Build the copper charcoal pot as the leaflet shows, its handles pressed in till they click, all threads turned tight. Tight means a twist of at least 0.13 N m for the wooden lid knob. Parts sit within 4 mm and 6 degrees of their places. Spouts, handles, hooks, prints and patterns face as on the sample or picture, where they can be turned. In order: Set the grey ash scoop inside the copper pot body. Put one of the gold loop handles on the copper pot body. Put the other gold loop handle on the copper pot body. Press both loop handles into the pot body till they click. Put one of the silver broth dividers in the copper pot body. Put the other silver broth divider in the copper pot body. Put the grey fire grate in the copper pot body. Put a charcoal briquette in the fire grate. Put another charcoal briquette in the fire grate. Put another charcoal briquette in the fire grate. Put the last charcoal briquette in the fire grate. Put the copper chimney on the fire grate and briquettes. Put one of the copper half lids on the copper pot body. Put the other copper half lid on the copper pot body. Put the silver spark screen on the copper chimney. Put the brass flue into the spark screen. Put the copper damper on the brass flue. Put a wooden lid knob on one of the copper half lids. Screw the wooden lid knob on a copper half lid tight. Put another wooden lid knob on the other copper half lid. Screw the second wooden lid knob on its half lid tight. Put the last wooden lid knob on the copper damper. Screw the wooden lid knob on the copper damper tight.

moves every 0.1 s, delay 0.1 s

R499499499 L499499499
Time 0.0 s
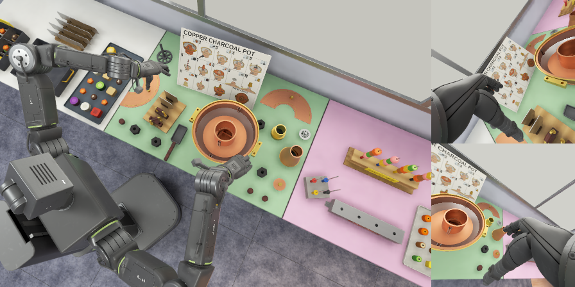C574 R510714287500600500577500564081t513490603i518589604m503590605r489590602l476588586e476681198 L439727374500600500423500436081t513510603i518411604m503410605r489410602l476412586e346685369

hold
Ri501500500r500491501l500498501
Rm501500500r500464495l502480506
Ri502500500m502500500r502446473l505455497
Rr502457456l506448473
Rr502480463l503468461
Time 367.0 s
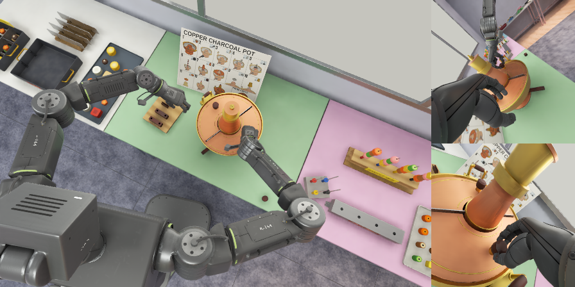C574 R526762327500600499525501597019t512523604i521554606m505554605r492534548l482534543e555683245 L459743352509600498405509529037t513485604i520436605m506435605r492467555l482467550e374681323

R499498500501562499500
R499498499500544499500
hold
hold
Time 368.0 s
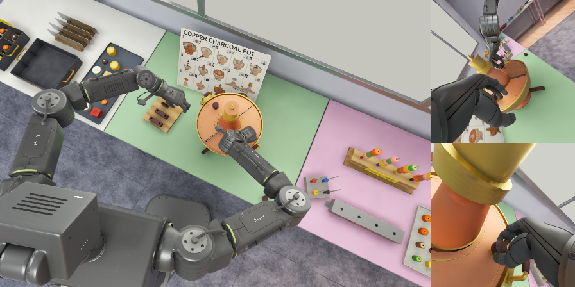C574 R526762327500600500579500561019t512522604i521554606m505554605r491536547l482535542e549692254 L459743353509600497405509529037t513485604i520436605m506435605r492467555l482467550e374681323

R498497500500495500500t500499500i500502500m500502500
R498498500500477500500t500498500i500502500m500502500
R498499500500457500500t500497500i500503500m500503500
R499499499500441500500t501496500i500505500m500505500r500499502l500500502e517477473
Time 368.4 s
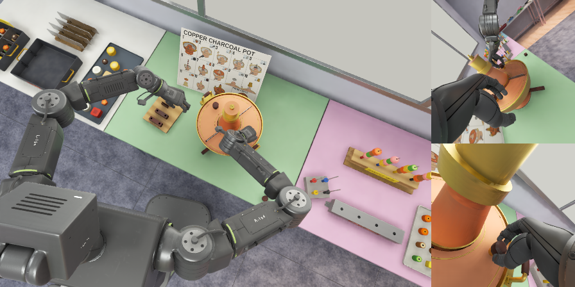C574 R526761328500600500570500571025t512520604i521557606m505557605r492535547l482535542e551690251 L459743353509600497405509529037t513485604i520436605m506435605r492467555l482467550e374681323

R500499498500434500500t501497500r499499505l500499503
R500499497500432500500t501499500i499502500l501498505
R499499498500434501500l500499503e508469499
R499498499501442501500t500501500r500500502l501498503
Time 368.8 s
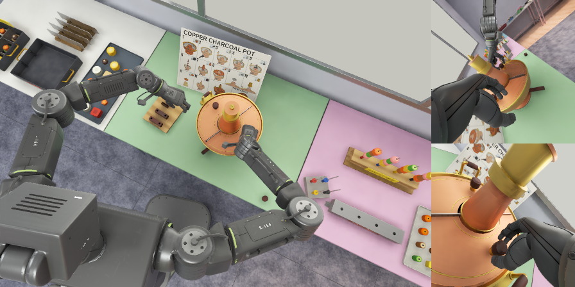C574 R526762327501600498505502600032t513517604i520561606m505561605r492534552l482534546e556681245 L459743352509600498405509529037t513485604i520436605m506435605r492467555l482467550e374681323

R501497501502452501500r500500502l500499502
R502497502502460500500l500499502
R501497502502467500500r500500502
R499497501502477501500l500500501
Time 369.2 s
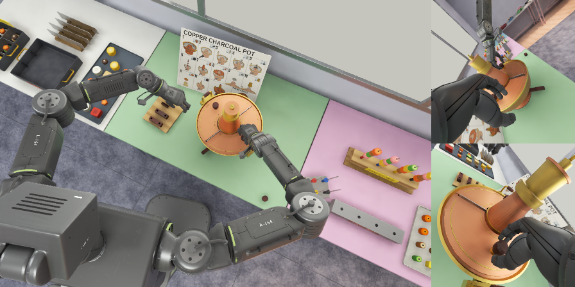C574 R526762327501600498456502590031t513517604i520561606m505561605r492534554l482532549e556675249 L459743353509600497405509529037t513485604i520436605m506435605r492467555l482467550e374681323

hold
hold
hold
hold
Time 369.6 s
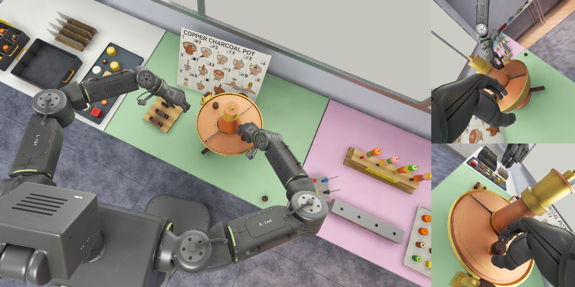C574 R526761328500600500439500579031t513517604i520561606m505561605r492534555l482532550e555677249 L459743353509600498405509529037t513485604i520436605m506435605r492467555l482467550e374681323

Rt500501500i500498500m500499500
R499499498500501499500t500505500i500494500m500495500
Ri500494500
R499499498500502500500t500504500i500493500m500495500
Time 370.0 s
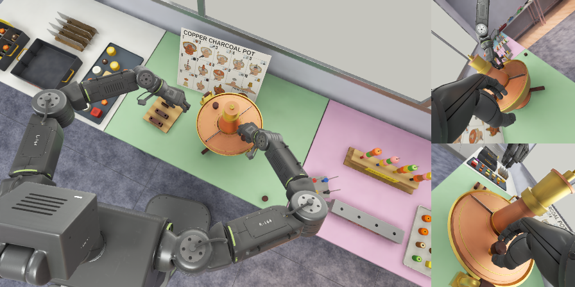C574 R526761328500600500439500579026t513520604i520558606m505559605r492534555l482532550e555677249 L459743353509600497405509529037t513485604i520436605m506435605r492467555l482467550e374681323

Rt500501500i500497499m500495500
R499500499500504500500t500499500i500499499m500495500
R500501499500513499500t500502499i500496499m500499499
R500500498500524499500t501509498i499494499m500499499r500500499e501495500
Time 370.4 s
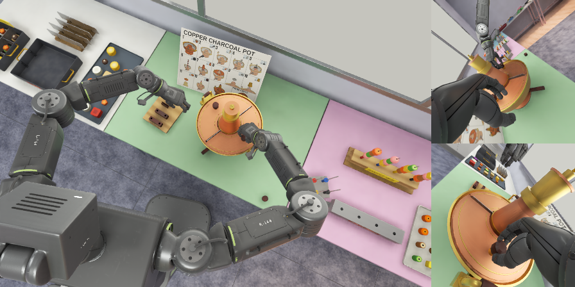C574 R526761328501600500444500583022t513520604i520555605m505554606r492534555l482532550e555676249 L459743353509600497405509529037t513485604i520436605m506435605r492467555l482467550e374681323

R498500497500532500500t501512498i499492499m500498499r500500497l501500498
R497499498500538501500t501511498i499492498m500496499
R497499499500546501500t502511497i499491497m500495498
R499499500501555500500t503513496r500500498l501500498
